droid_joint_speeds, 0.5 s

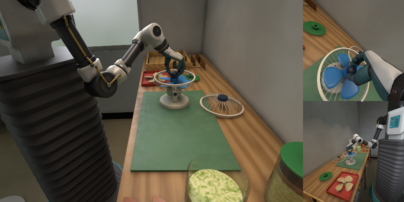R joints 7 14 113 -11 -91 41, 440 -356 178, 1 1 -100, 74 -67 0, 25, tips 16 27 124, 24 67 125, 6 67 125, -10 41 57, -22 41 52. Torso joints 433. Base. Camera -258 -802 490, 66 57 -49, 63 -77 -5

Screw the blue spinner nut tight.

[0.35, -0.28, -0.51, -0.70, -0.48, 0.99, 0.90, -0.003, -0.003, 0.002, 0.000, 0.000, 0.000, 0.001, 0.003, 0.001, 0.001, 0.005, -0.004, 0.000, 0.000, 0.000, 0.000, 0.000, 0.000, 0.000]
